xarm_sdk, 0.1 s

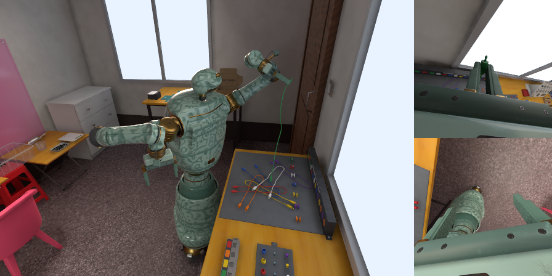R 298 -427 259, 0 1 -100, -36 -93 -1, 110. L 475 230 550, 89 12 -44, 29 -89 34, 12. Base. Camera 993 -800 860, -64 60 -48, 70 71 -5
right.set_servo_cartesian([297.6, -427.0, 258.8, -179.7, 0.4, -21.0])
right.set_gripper_position(850)
left.set_servo_cartesian([474.8, 230.3, 550.1, 141.8, -56.2, 51.4])
left.set_gripper_position(89)
base.move(0.0, 0.0, 0.0)

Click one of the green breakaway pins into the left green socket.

right.set_servo_cartesian([297.7, -427.1, 258.7, -179.7, 0.4, -21.0])
left.set_servo_cartesian([469.1, 239.8, 533.6, 146.2, -52.6, 47.6])
left.set_gripper_position(0)
base.move(0.2, 0.0, 0.0)
